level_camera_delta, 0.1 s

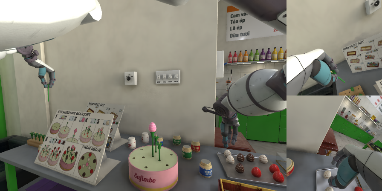R 449 328 715, 0 100 1, 77 0 63, 45, tips 21 25 153, 34 90 155, 9 91 155. L -634 3 917, -2 100 2, -27 2 -96, 1, tips 22 -49 152, 34 -70 154, 9 -71 154. Base. Camera 417, 0 9 100, 100 2 0

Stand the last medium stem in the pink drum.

R500500500500500500501t500500500i500501500 L567500466500497500499t502485495i498507498m499506497 B500500500
